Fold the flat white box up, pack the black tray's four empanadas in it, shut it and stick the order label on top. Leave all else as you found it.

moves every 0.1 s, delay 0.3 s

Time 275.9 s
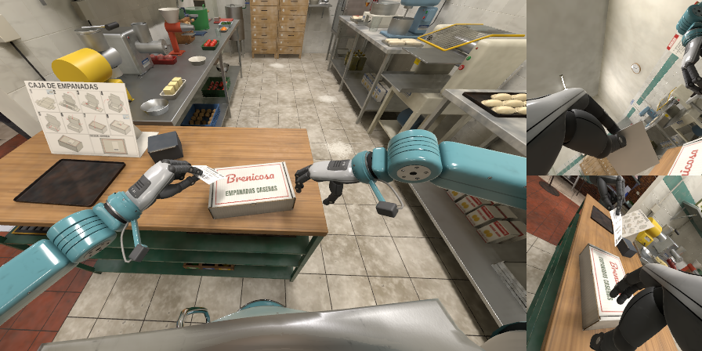C550 R533597315491599505414489550060t515509624i521584625m504584625e626553273 L459583319553556564464583457000t515457623i516447625m506455563e379582224

B490470559
B489466566
B489464571
B489462574
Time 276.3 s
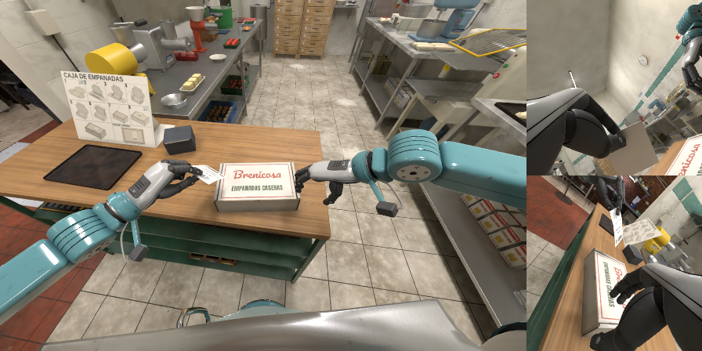C550 R533597315491599505414489549060t515509624i521584625m504584625e625553273 L459583319553556564464583457000t515457623i516447625m506455563e379582224

B489462575
B489462574
B489464570
B490468564
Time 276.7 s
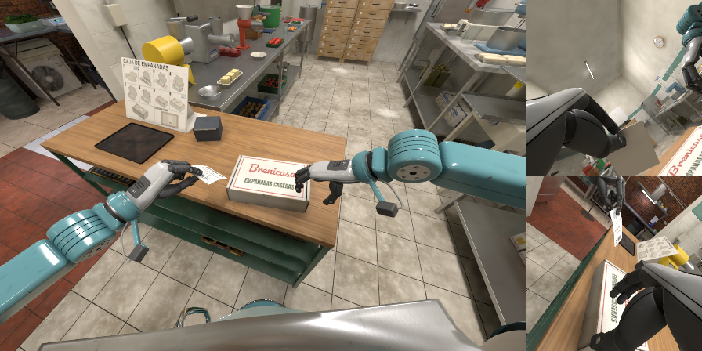C550 R533597315491599505414489549060t515509624i521584625m504584625e625553273 L459583319553556564464583457000t515457623i516447625m506455563e378582224

Lt502491497 B491472556
B493477546
B494483535
B496489522
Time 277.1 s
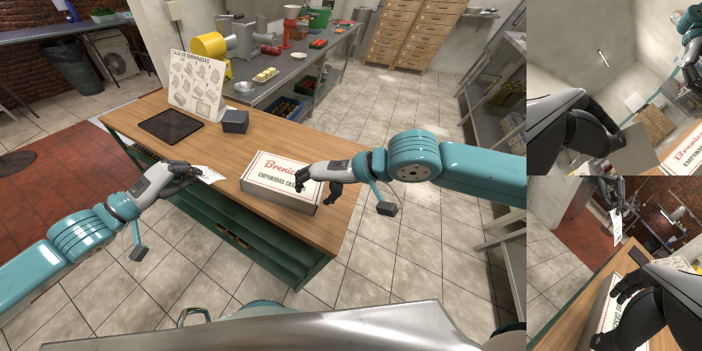C550 R533597315491599505414489549060t515509624i521584625m504584625e625553273 L459583319553556564464583457000t515457623i516447625m506455563e378582224

B498495509
hold
hold
R500500508t500505500i500495500m500495500 L510502506500501500500 B500500501
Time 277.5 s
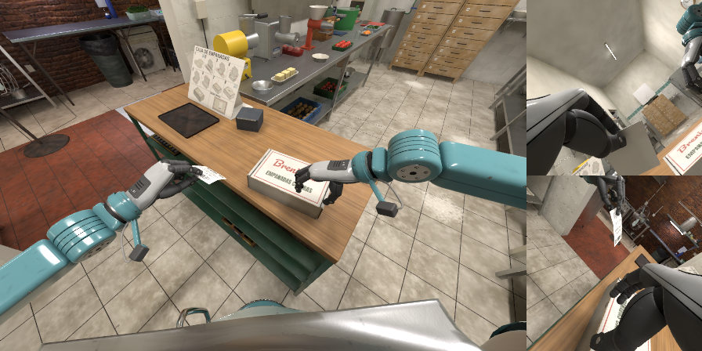C550 R533597315491599505414489549060t515509624i521584625m504584625e625553273 L459583319553556564464583457000t516457623i516447625m506455563e378583224

R502500518500500499500t500511500i500489500m500489500 L523503511500502500500
R504501532499500499500t500512500i500488500m500488500 L536505519500502500500
R504501542499500499500t500511500i500488500m500488500 L544507524500503500500
R504501548499500498500t500503500i500495500m500495500 L549507526500504500500
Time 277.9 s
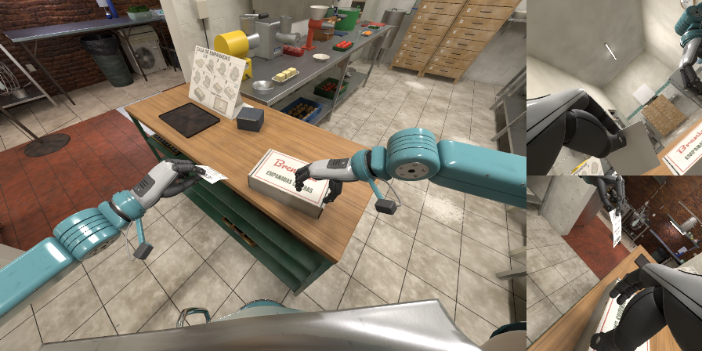C550 R533597319491599505414490550051t515513624i521580625m504580625e624553275 L464583321554556563464583458000t516457623i516447625m506455563e381586229

R505500551t500503500i500496500m500496500 L550507525500504500500
R505500552499500498500t500499500i500499500m500499500 L551507525500504500500
R505501552t500505499i500496499m500498499 L551507525500504500500
R505501552500500498500t500502500i500499500m500499500 L550507526500504500500
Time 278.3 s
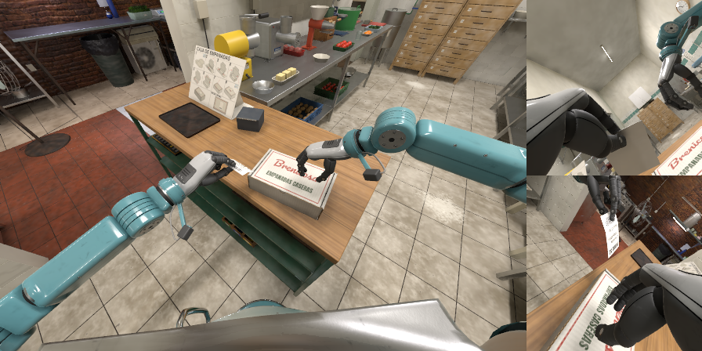C550 R535597338493600503413493549032t515522625i521570625m504570625e617555283 L484586332557556561462583460000t516457623i516447625m506455563e395596246

R505501552500500498500t500504500i500498500m500499500e471497526 L549507526500504500500
R505501549500500498500t501507498i499496499m500497499 L549507526500504500500
R505500545500501498500t500501500i500501500m500501500 L548507525499504500500
R504501535500501498500t500499500m500501500 L539506520499503500500
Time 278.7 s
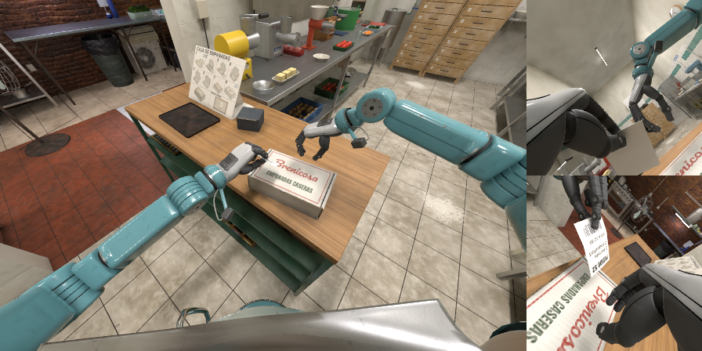C550 R537598360496600501413496549028t515525624i521567625m504568625e606556294 L505589342560556557459583462000t516457623i516447625m506455563e412599262

R503501525m500502501 L528504515500502500500
R502500513 L515503508
hold
hold
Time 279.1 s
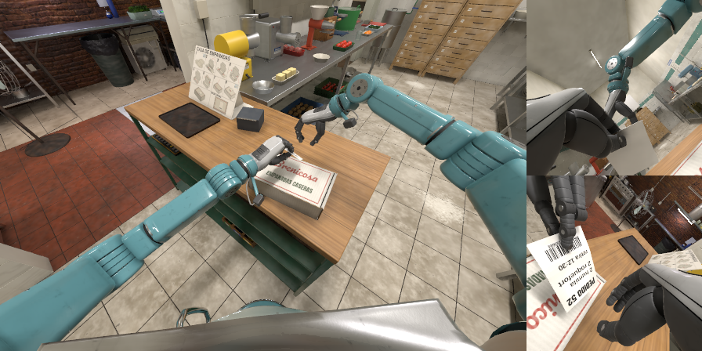C550 R538598375498600501413498549026t515526624i521568625m504568625e594555302 L522592351563556554457583464000t516457623i516447625m506455563e426596273

hold
R499505499 L502511499
R499509497 L504522498
R499512495 L504525498
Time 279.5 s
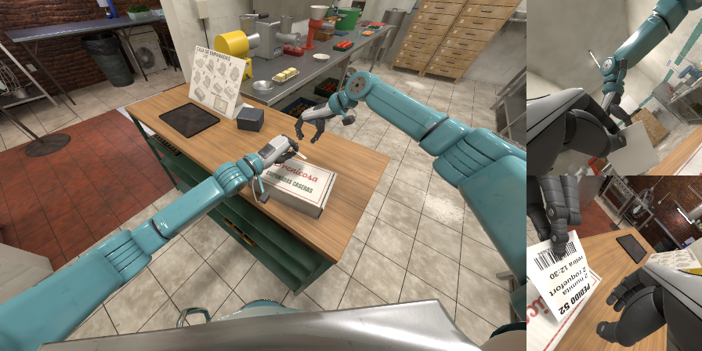C550 R539598376498600501413498549027t515526624i521568625m504569625e593555302 L524592352563556554457583464000t516457623i516447625m506455563e427596273

R498512495 L502521499
R497511494 L500518498
R496511493 L498517496
R495509491500499500500 L496515493
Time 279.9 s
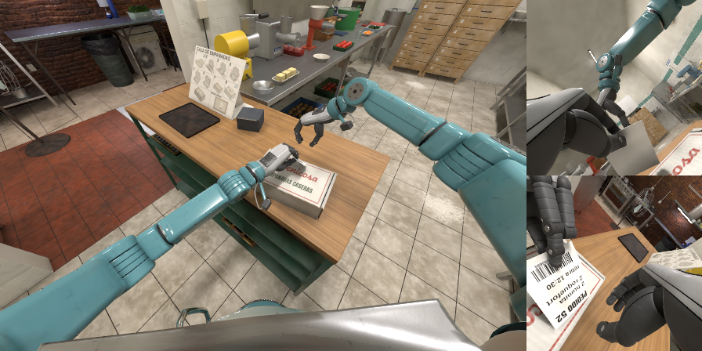C550 R538603375498600501413498549027t515526624i521568625m504569625e594557301 L525601351563556554457583464000t516457623i516447625m506455563e429598271

R495508490 L494515491
R494508489 L494515491
R494507489 L496516492
R495506491 L497516494
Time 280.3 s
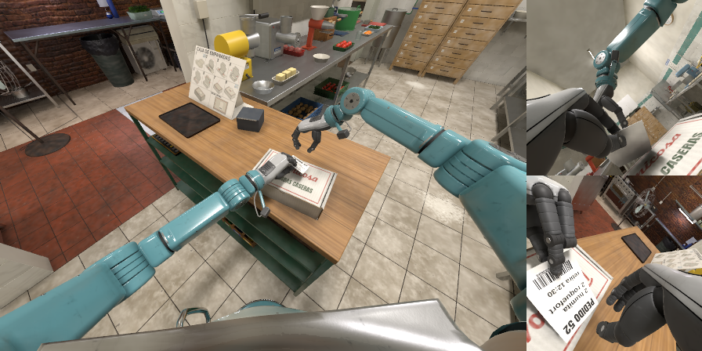C550 R536607371498600501413498549027t515526624i521568625m504569625e596559300 L523608348563556554457583464000t516457623i516447625m506455563e428601267

R495507491 L497516495
R492510487 L498510497
R491512484
R493513486e505502497
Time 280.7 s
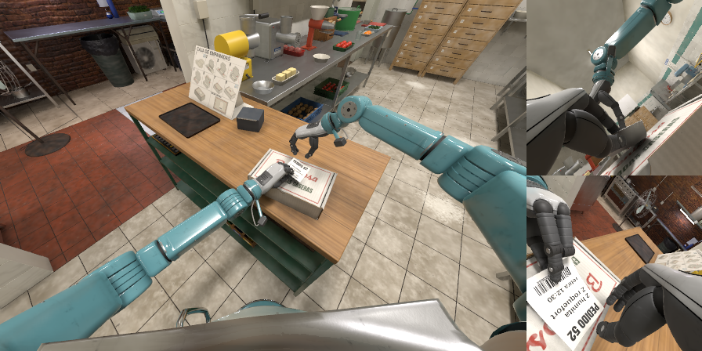C550 R534610367498600501413498549027t515526624i521568625m504569625e598561298 L522615346563556554457583464000t516457623i516447625m506455563e428603264

R495514491
R497513495
R498513497
R499508499
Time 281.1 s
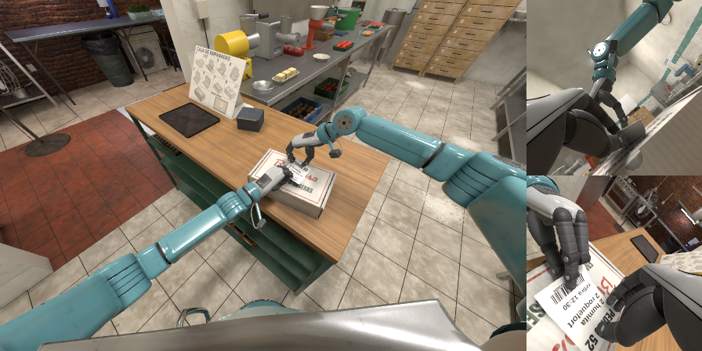C550 R531615361498600501413498549027t515526624i521568625m504569625e600562296 L522616345563556554457583464000t516457623i516447625m506455563e428603264

hold
hold
Lt502493497i501509497
Rt500499501 Lt501498499i501503499
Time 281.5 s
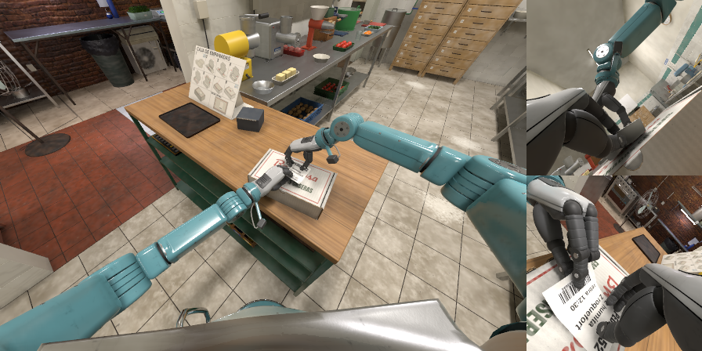C550 R530617361498600502413497549027t515526624i521567625m504568625e599564296 L522615345563556554457583464000t516457624i516447625m506455563e428603264

Lt500501500i500499500
Ri499502501 Lt500501500
Lt500502500i500498500
Rt500499500 Lt500503500i500497500
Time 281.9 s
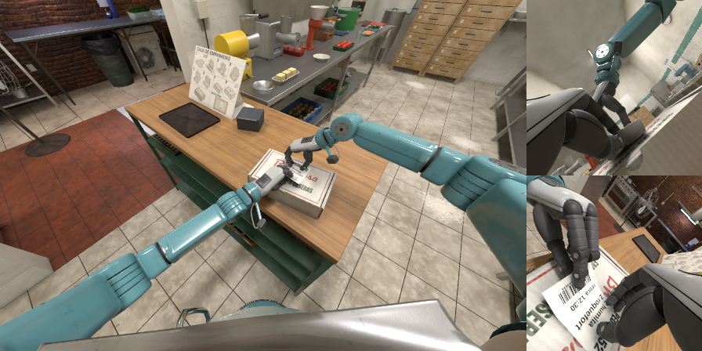C550 R530617361498600502413498549027t515526624i521568625m504568625e599564296 L522615345563556554457583464000t516458623i517446625m506455563e428603264

Lt500508500i499494500m500501502
Lt500511500i499493500m500499504
Lt500511500m500501506
Ri501500500 Lt500509501m500500504
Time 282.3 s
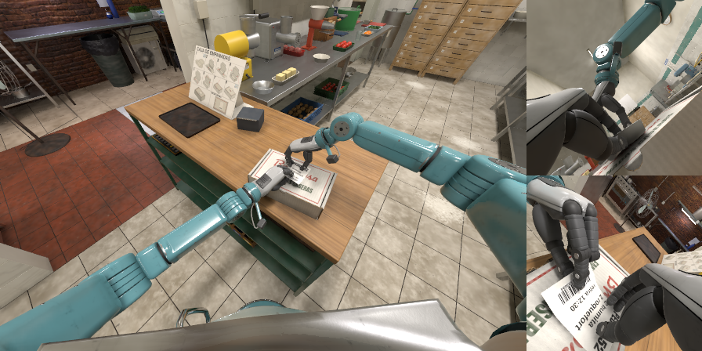C550 R530617361498600501413498549028t515526624i520569626m504568625e599563296 L522615345563556554457583464000t515462624i516443625m506455563e428603264

Lt500506501m500503505
Lt500505501i500499501m500501505
Ri500499500 Lm500501504
hold
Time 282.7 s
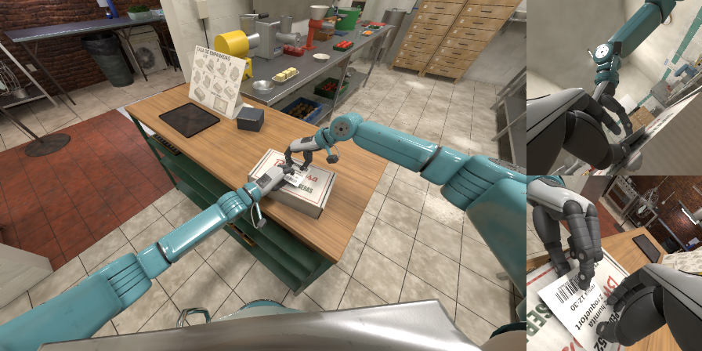C550 R530617361498600501413498549028t515526624i521569626m504568625e599563296 L522615345563556554457583464009t515471624i516438625m506456569e428603264

Ri500499499 Lt500503501m500499502
L497502497
L495502494
L492501491
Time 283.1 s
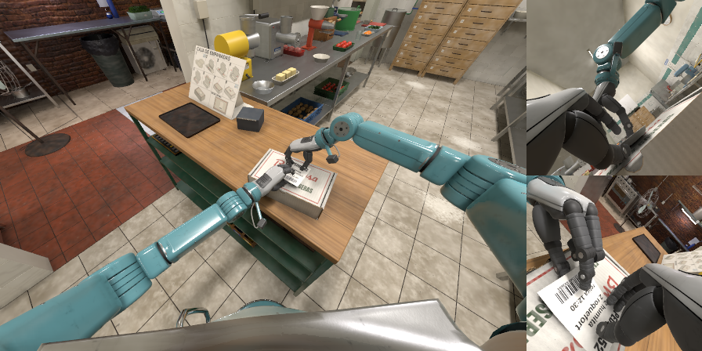C550 R530617361498600501413498549028t515525624i521569626m504568625e599564296 L522615345563556554457583464009t515471624i516437626m506457573e428603264

Rt498498500 L490500489t500504501
L488499487
Rt497497501 L486497485
Rt497497501 L485490485
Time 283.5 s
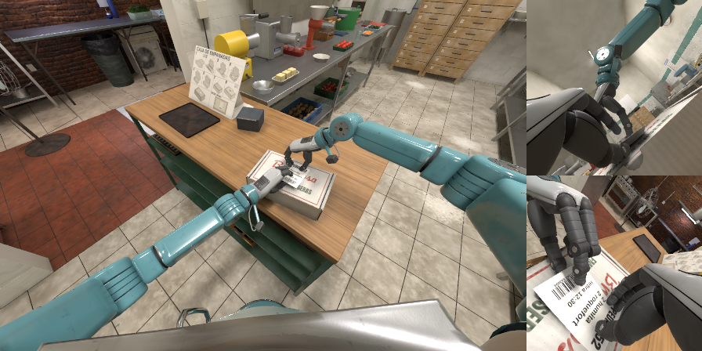C550 R530617361498600501413498549027t517526624i521568625m504568625e599564296 L519615342563556554457583464009t515470624i516437626m506456575e425604261

Rt496497501 L484482487t500499500
L480473488t500497499
L475469487499500501500
Rt496496500 L465473484494500507500
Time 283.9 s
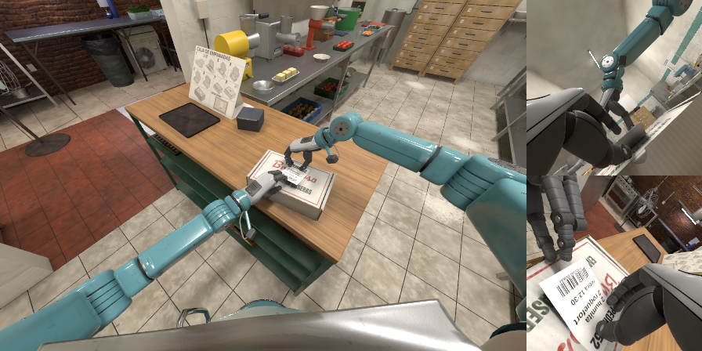C550 R530617361498600501413498549027t516526624i521568625m504568625e599564296 L513611336563556554457583464012t515473625i516437626m506456575e418605255

R501505500 L456481481488500514500t500499500
R498505496t495496500 L448488478484500518500
R495505491 L444492476482501521500
R493505487 L443494475481501522500
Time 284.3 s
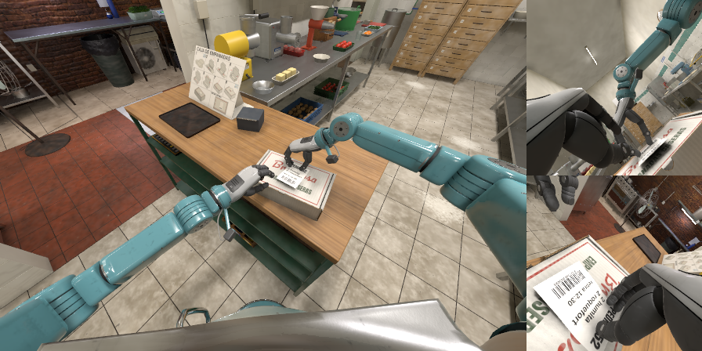C550 R530617361498600501413498549027t516526624i521568625m504568625e599564296 L498600328556567549449574457009t515470624i516437626m506456575e401597253

R492505485499500500500t502497501 L442495475481500522500
R491505483t504498501 L444496476482500521500
R490505481t506498501i500500501 L448496478483501520500
R489505479t508499501 L459497483486501516500
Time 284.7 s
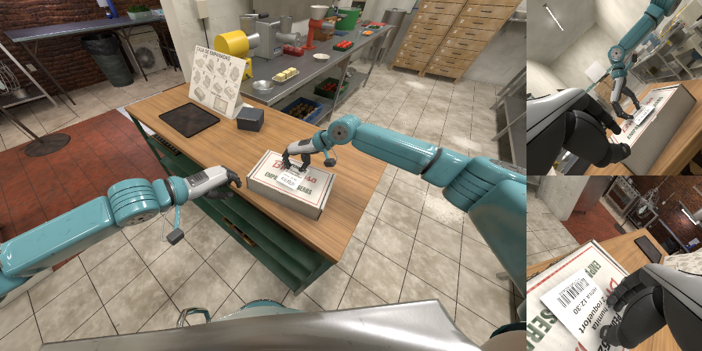C550 R527617356498600501413498549029t509524624i521568625m504568625e600564295 L473598317532591528431542441009t515470624i516437626m506456575e379573253

R489506479t509500501 L472498488490500511500
R489506479t510501501 L486499495494500506500
R490506480i500501500 L495499499
R494506487t510502501
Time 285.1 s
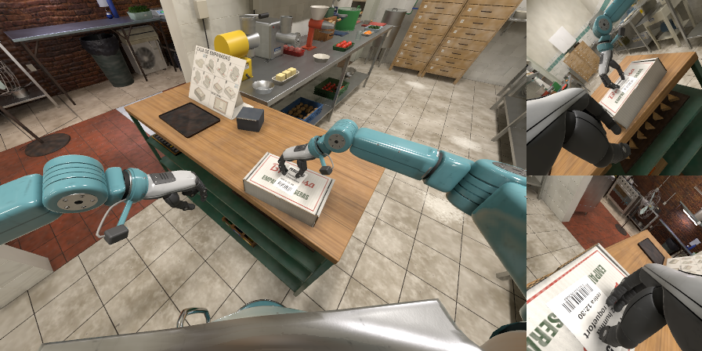C550 R523617349499600502413498549030t510523624i521568626m504568625e602565294 L455597308510599509424513436009t515470624i516437626m506456575e372559249

Rt510502501
R499507497t509502500
hold
R499507497t508502500
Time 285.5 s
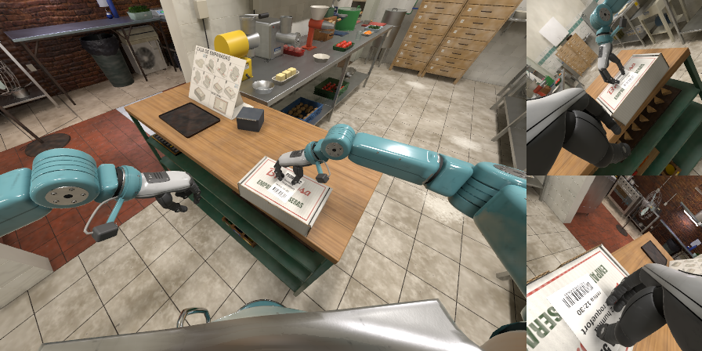C550 R520617344499600502413498549029t514524625i521569626m504568625e602565294 L453597307508599506424510436009t515470624i516437626m506456575e371559249

Rt509503500
L500501501
hold
L500501501
Rt509503499
hold
Rt509504499
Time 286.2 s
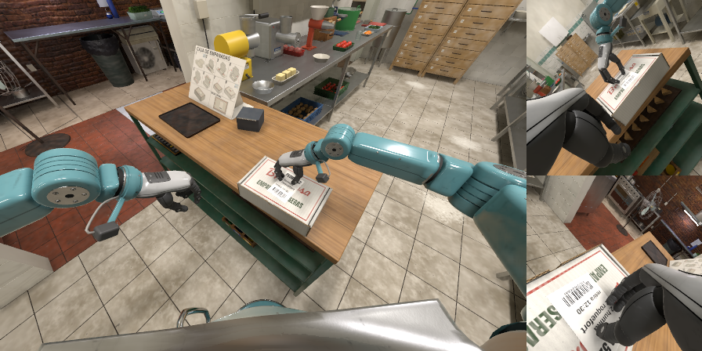C550 R520617344499600501413499549029t514524625i521569626m504568625e602565294 L453597308508599506424510436009t515470624i516437626m506456575e371559249

R499500498
R499489498t503502500
R500477497t499500500
R502471495t494498501
